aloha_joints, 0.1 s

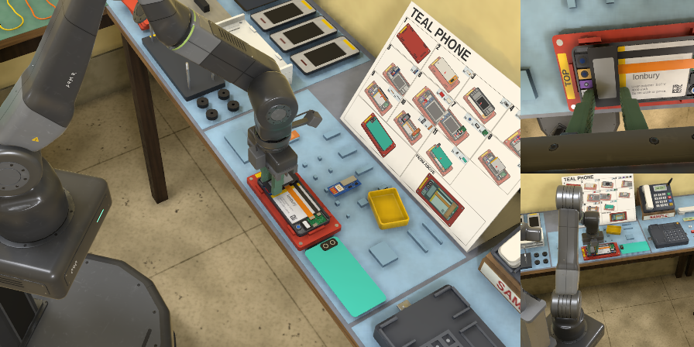R joints -29 42 92 0 46 -16, 507 174 38, 0 0 -100, 71 -71 0, 29. Torso joints 414. Base. Camera 696 -681 1087, -16 63 -76, 97 24 0
[-0.508, 0.727, 1.609, 0.000, 0.803, -0.277, 0.27, 0.414, 0.000, 0.000, 0.000]

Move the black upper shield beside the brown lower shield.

[-0.559, 0.710, 1.600, -0.002, 0.829, -0.224, 0.24, 0.414, 0.000, 0.000, 0.000]
